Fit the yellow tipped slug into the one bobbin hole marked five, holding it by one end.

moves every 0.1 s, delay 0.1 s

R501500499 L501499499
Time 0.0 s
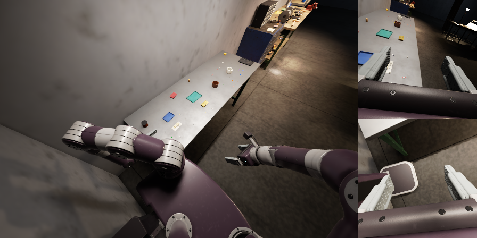C555 R572657302473590534579501561094e571548246 L475670336572506569569487429094e417600298

R501502500 L501501500
R501507500e500507500 L501507500e500507501
R501513500e500514499 L501514500e500514500
R501520499e500520500 L501520499e500520500
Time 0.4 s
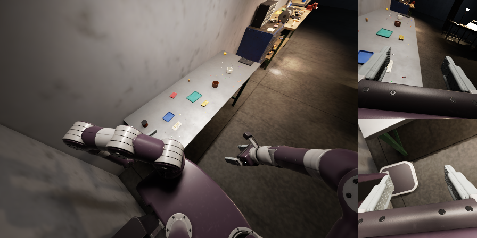C555 R572658302473590534579501561094e571548247 L475671336572506569569487429094e417600298

R501525499e501523502 L501524499e499525500
R501526499e501525503 L501526499e499527500
R501523500e500523501 L501523500e500524500
R501522500e500523500 L501521500e500522500
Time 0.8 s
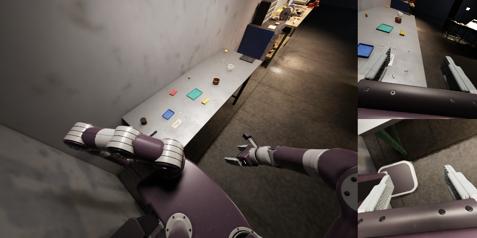C555 R572659302473590534579501561094e571548247 L475672336572506569569487429094e416601298

R501523499e500523500 L501522499e500522500
R501522499e500522499 L501521499e500522500
R501521499e500522499 L501520500e500521500
R501521500e500522500 L502521500e500522501
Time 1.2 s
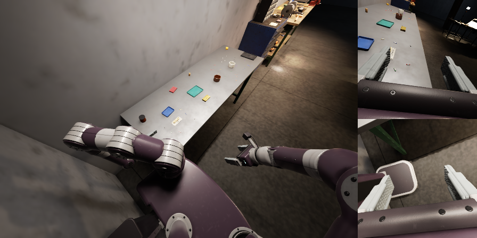C555 R572659302473590534579501561094e571548247 L475672336572506569569487429094e416600298

R501522500e500522501 L501522500e500523500
R501521499e500522500 L501521499e500521500
R501517499e499519497 L501516499e501516500
R501510499e498513496 L501509499e502509500
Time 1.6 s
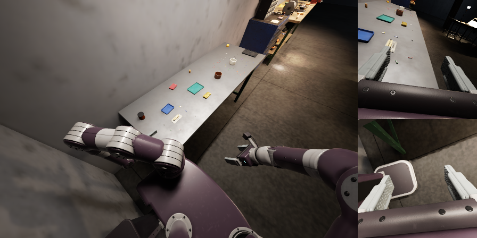C555 R572658302473590534579501561094e571548247 L475672336572506569569487429094e416601298

hold
hold
hold
hold
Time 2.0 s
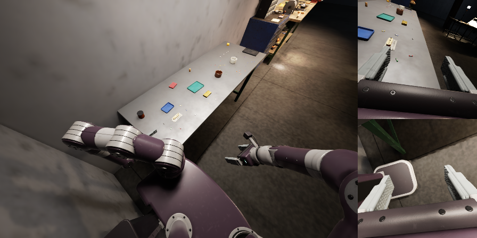C555 R572657302473590534579501561094e571548246 L475670336572506569569487429094e417600298

L501500500
L501499502502501503500
L502498509508503510500
L503497517514506519500
L505497527522511528500
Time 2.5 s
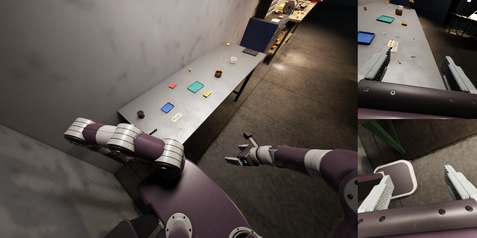C555 R572657302473590534579501561094e571548247 L475670339573508567568500426094e418599301

L507497533527514533500
L508496537530516534500
L508496538531517534500
L509498539532518532500
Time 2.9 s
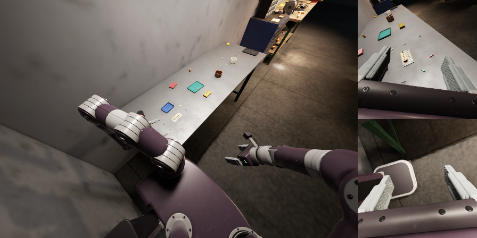C555 R572657302473590534579501561094e571548246 L478669353580521556537556426094e427589319

L510499539532520530500
L511499539532522529500
L512500539532523528500
L513502538533524526500
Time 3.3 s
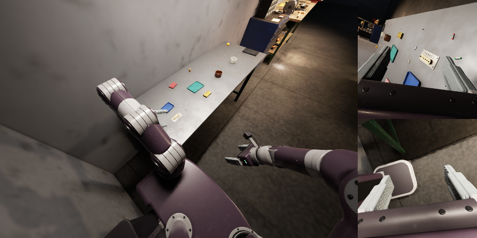C555 R572657302473590534579501561094e571548246 L482669370583534543485590459094e440582334

L514503537533526524500
L514505535533528522500
L514506534533529521500
L514508532533530519500
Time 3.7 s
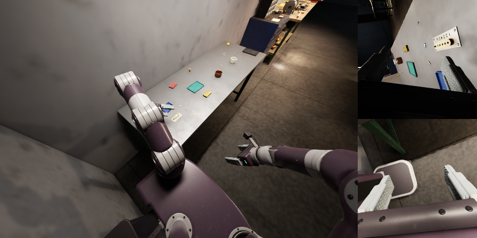C555 R572657302473590534579501561094e571548246 L488672385584545529449584517094e452581344

L515509530533531517500
L513510528533532515500
L512512525532533514500
L511514523532534512500
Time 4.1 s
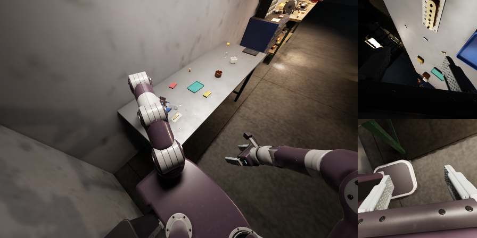C555 R572657302473590534579501561094e571548246 L493676398582555513455549575094e461587352

L510514519530533510500
L508513514525529507500
L505510510519523505500
L502507506513515503500
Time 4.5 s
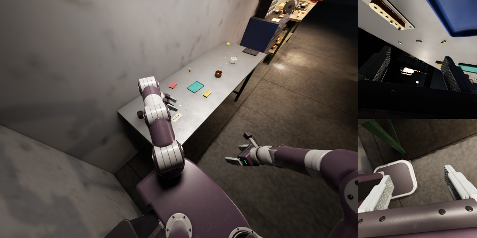C555 R572657302473590534579501561094e571548246 L497682406578562499493510599094e467596358

L501503502508508501500
hold
hold
L500499499500500501500
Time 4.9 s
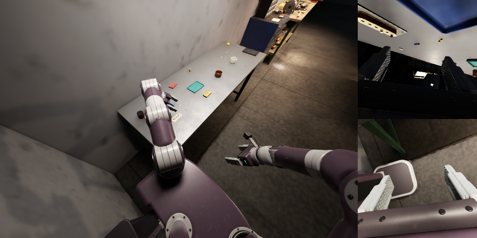C555 R572657302473590534579501561094e571548246 L498684407577564497504500600094e468600360

hold
L500499499500500500500
hold
L502500503500500500460
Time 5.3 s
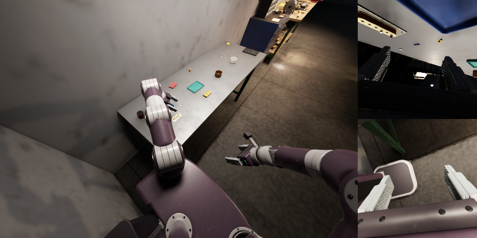C555 R572657302473590534579501561094e571548246 L498684407577564497504500600094e468600360

L508502515500499500460
L512505525500499500460
L513512524500498500460
L511516517
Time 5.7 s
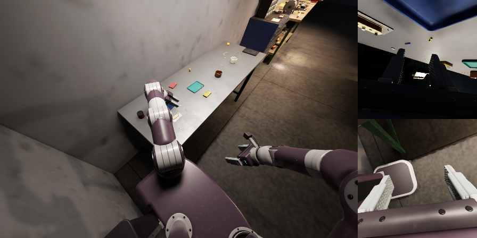C555 R572657302473590534579501561094e571548246 L501686415576565497504501600030e470606362

L507514508
L503508503
L501503500501499500500
hold
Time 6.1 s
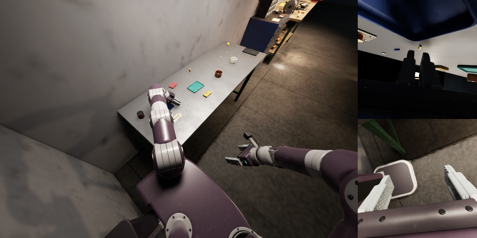C555 R572657302473590534579501561094e571548246 L504692419576564498503501600014e473617363

hold
hold
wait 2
L500497497
hold
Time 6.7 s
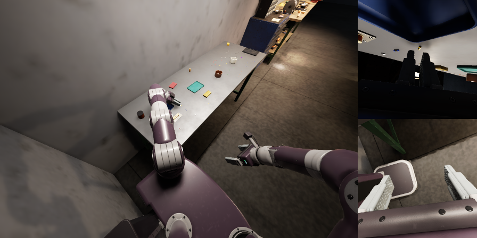C555 R572657302473590534579501561094e571548246 L504692419576564498502500600014e473617363

hold
hold
L503504500500499500500
L506509501
L505509500
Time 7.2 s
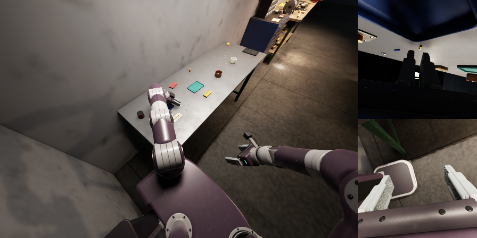C555 R572657302473590534579501561094e571548246 L504692418576564499501500600014e473616363

L502505499
hold
hold
hold
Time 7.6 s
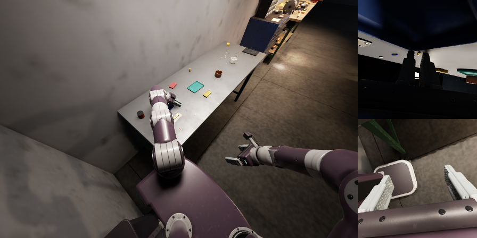C555 R572657302473590534579501561094e571548246 L505695419576564499501500600014e474619363

L500499498
L500497498500501500500
L500498498
L500499499
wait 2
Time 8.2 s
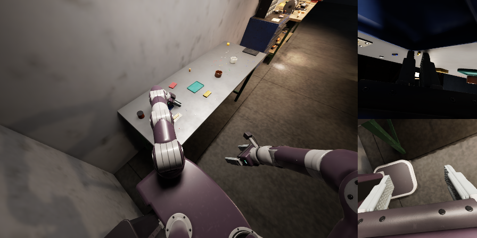C555 R572657302473590534579501561094e571548246 L505695419577564498502500600014e474620363

L500499498501500500493
hold
L500499499
L500499499500500500497
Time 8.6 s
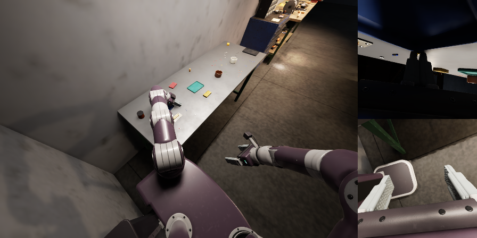C555 R572657302473590534579501561094e571548246 L505695419577564499502500600005e474619363

hold
hold
L500498499500500500509
L500494499
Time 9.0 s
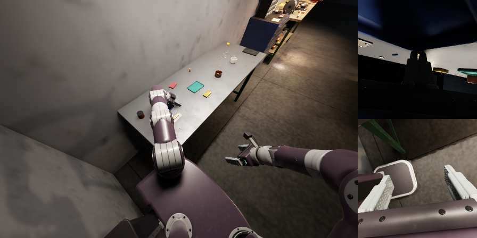C555 R572657302473590534579501561094e571548246 L505695419577564499502500600004e473619363

L500488499
L500482498
L500479498
L500485498
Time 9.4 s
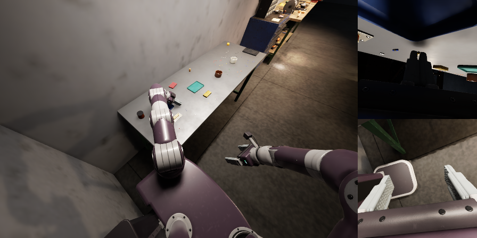C555 R572657302473590534579501561094e571548246 L505691419577564499502500600004e473615363

hold
hold
hold
L501492496506498507506
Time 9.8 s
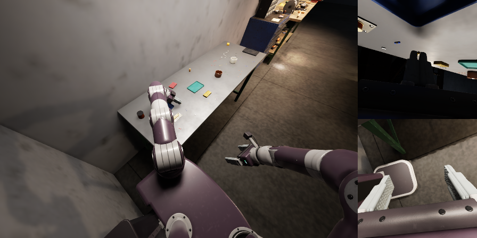C555 R572657302473590534579501561094e571548246 L505688419577564499502500600004e473612363

L501486493514497515500
L502480486521496526500
L502480481524496534500
L501482477523498538500
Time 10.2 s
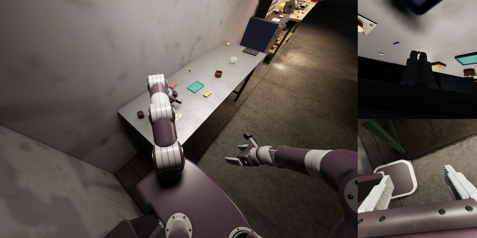C555 R572657301473590533579501561094e571548245 L506684416562577515499481598004e479589358

L500486477521499538500
L499492475516502538500
L497498470511504539500
Re500500501 L496502467507507539500e536502472
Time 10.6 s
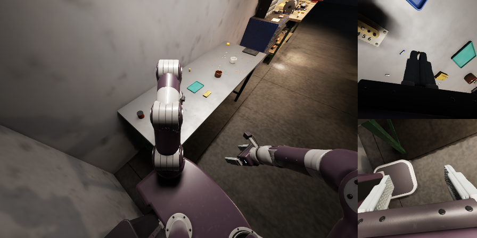C555 R572657302473590534579501561094e570548246 L505678407515590542517456588004e495568344

L496509465502512541500
L497515467496514541500
L498518476493513535500
L498517483492510527500
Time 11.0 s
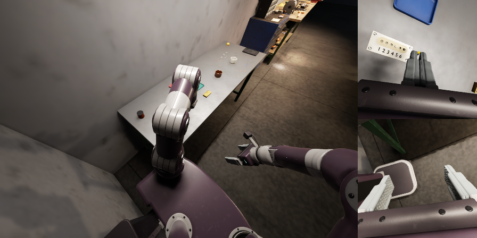C555 R572657302473590534579501561094e570548247 L503681394470583547553474580004e510570337

L499513490493506517500
L499507495496503509500
L499503497498502504500
hold
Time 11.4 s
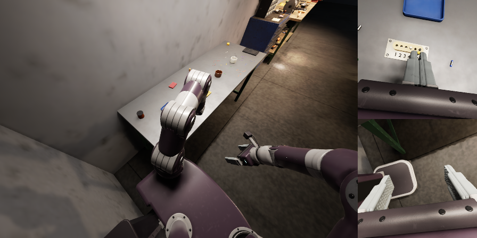C555 R571657302473590534579501561094e570548246 L502687388452577542566499575004e519577341

L501499499
hold
hold
hold
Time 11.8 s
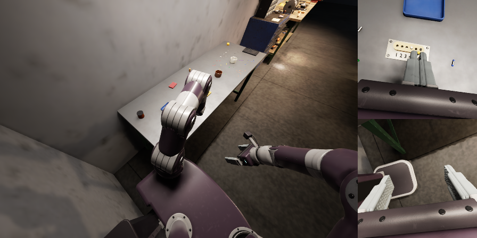C555 R571657302473590534579501561094e570548246 L502687388452577542566501575004e519578341

L495502502
L490505504
L490508504
L494509503
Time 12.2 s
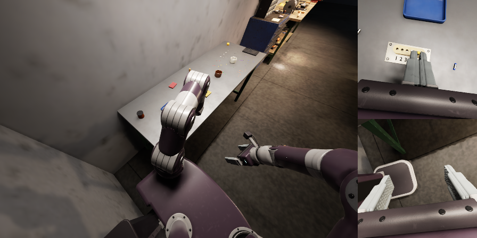C555 R571657302473590534579501561094e570548246 L500689390452577542566501575004e518579342

L497507501
L499503499
hold
L500499499
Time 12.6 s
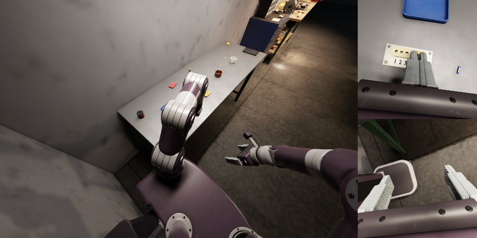C555 R571657302473590534579501561094e570548246 L499692390452577542566500575004e517582344

hold
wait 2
L500500498
L500501498
L500502499499500501500
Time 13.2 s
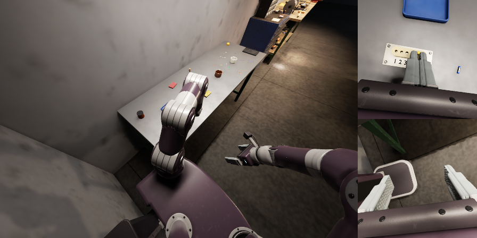C555 R571657302473590534579501561094e570548246 L499692390452577542566500575004e518582344

L500501499
L500500499500500500500
hold
hold
